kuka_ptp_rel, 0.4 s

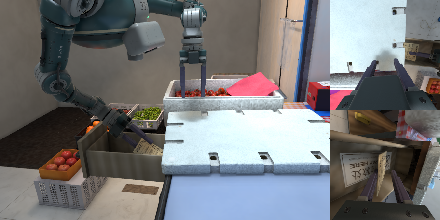R joints -33 -7 -58 62 81 59 22, 102 19 800, 77 0 -64, 64 0 77, 37. L joints 77 24 -93 112 75 -81 10, 273 32 993, 0 -9 -100, -98 -20 1, 52. Torso joints 675. Camera 375 -784 1237, -22 91 -34, 97 22 -5

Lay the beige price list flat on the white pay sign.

R: PTP_REL {A1 0.58, A2 -0.22, A3 0.19, A4 -0.83, A5 0.04, A6 -0.22, A7 0.41}
R: GRIP(79.7)
